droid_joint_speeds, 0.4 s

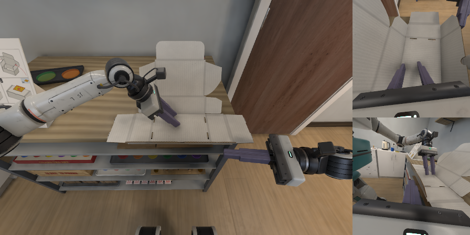R joints 57 86 -96 118 -2 42 -127, 338 -155 858, 19 96 -19, 98 -20 0, 0. L joints 68 33 -69 99 -99 69 -16, 495 8 839, 13 -53 -84, -97 -24 0, 42. Torso joints 274. Base. Head 0 49. Camera 146 0 1241, 66 0 -75, 0 -100 0

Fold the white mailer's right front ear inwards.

[0.08, 0.03, 0.02, 0.07, -0.25, -0.10, 0.29, 1.00, 0.00, 0.00, 0.00, 0.00, 0.00, 0.00, 0.00, 0.67, 0.000, 0.000, 0.000, 0.000, 0.00, 0.00]
